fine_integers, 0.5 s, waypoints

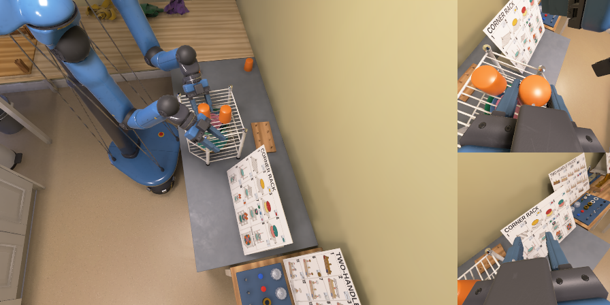R 564 -393 1208, 81 -30 -50, -34 -94 0, 44. L 489 -225 1166, 35 -61 -71, -87 -50 0, 51. Base. Camera 570 -815 1997, 4 44 -90, 100 6 7
56357,-39282,120782,25407,-4478,14665,4371,48925,-22535,116599,22507,-13015,9289,5128,0,0,0

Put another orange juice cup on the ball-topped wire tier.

56355,-39278,120781,25405,-4476,14665,4371,49006,-22432,113868,22516,-13009,9288,4148,-2,6,3
